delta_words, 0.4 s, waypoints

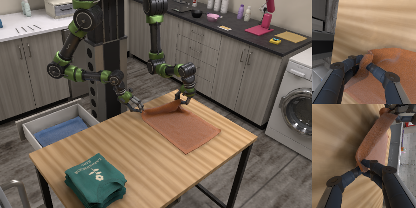R -41 978 1389, 79 55 -25, 52 -83 -20, 0, tips 0 -6 143, 12 3 146, -12 2 145. L 190 954 1460, -30 89 34, 73 44 -53, 0, tips 0 6 145, 12 -8 148, -12 -8 148. Base. Camera 1851, 3 56 83, 100 -5 0

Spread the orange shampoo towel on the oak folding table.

R right 16 down 3 near 17 cw 3t500526483i500478487m500480488 L right 15 down 17 near 19 tipnear 1 tipright 1t500477487i500520490m500520490 B500500500
